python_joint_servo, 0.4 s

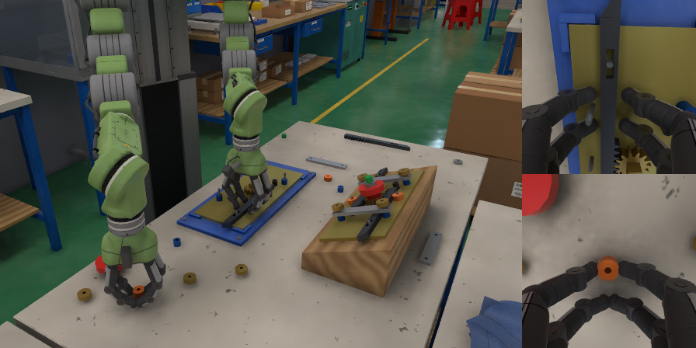R joints 24 31 31 29 144 110 62, 590 -423 14, 0 0 -100, 53 85 0, 16, tips 18 -16 146, 18 16 146, -18 6 142, -18 -6 142. L joints -35 5 58 33 40 -120 96, 482 -80 33, 0 2 -100, -94 -34 0, 23, tips 18 19 146, 18 -20 146, -18 -19 147, -18 19 147. Torso joints 709. Base. Camera 1236 -671 598, -68 57 -45, 64 77 0
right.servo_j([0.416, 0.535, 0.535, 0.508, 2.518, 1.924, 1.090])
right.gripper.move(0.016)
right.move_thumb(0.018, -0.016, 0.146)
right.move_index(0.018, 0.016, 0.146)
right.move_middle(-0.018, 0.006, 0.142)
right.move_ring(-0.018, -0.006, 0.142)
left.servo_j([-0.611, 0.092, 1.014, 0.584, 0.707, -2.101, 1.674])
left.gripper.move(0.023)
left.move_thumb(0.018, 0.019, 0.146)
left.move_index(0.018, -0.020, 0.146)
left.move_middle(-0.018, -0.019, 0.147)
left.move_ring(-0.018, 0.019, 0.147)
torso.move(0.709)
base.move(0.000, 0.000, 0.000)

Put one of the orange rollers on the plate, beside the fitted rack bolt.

right.servo_j([0.413, 0.535, 0.535, 0.509, 2.517, 1.926, 1.092])
right.gripper.move(0.001)
right.move_thumb(0.018, -0.005, 0.142)
right.move_index(0.018, -0.001, 0.139)
right.move_middle(-0.018, 0.000, 0.139)
right.move_ring(-0.018, 0.000, 0.139)
left.servo_j([-0.611, 0.094, 1.010, 0.582, 0.705, -2.099, 1.673])
left.gripper.move(0.030)
left.move_thumb(0.018, 0.023, 0.147)
left.move_index(0.018, -0.023, 0.147)
left.move_middle(-0.018, -0.020, 0.147)
left.move_ring(-0.018, 0.020, 0.147)
base.move(0.000, 0.000, 0.001)
